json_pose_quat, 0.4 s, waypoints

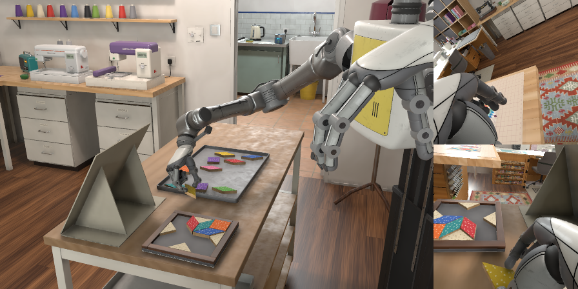R 558 -257 52, -30 36 -88, 77 63 0, 15, tips 16 28 122, 18 72 124, 7 47 73, -11 45 65. L 405 540 482, 0 0 -100, -100 0 0, 104, tips 9 10 133, 25 -112 135, 7 -113 135, -11 -113 131. Base. Camera 645 952 651, -13 -93 -35, -99 14 0
{"right": {"position": [0.558, -0.257, 0.052], "rotation": [0.218, -0.415, -0.877, -0.104], "gripper": 0.015, "thumb": [0.016, 0.028, 0.122], "index": [0.018, 0.072, 0.124], "middle": [0.007, 0.047, 0.073], "ring": [-0.011, 0.045, 0.065]}, "left": {"position": [0.405, 0.540, 0.482], "rotation": [0.001, 0.707, -0.707, -0.001], "gripper": 0.104, "thumb": [0.009, 0.010, 0.133], "index": [0.025, -0.112, 0.135], "middle": [0.007, -0.113, 0.135], "ring": [-0.011, -0.113, 0.131]}, "base": [0.000, 0.000, 0.000]}

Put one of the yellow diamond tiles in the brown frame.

{"right": {"position": [0.581, -0.161, 0.052], "rotation": [0.230, -0.324, -0.914, -0.080], "gripper": 0.000, "thumb": [0.016, 0.032, 0.122], "index": [0.018, 0.068, 0.123], "middle": [0.007, 0.048, 0.072], "ring": [-0.011, 0.045, 0.064]}, "left": {"position": [0.404, 0.541, 0.481]}}
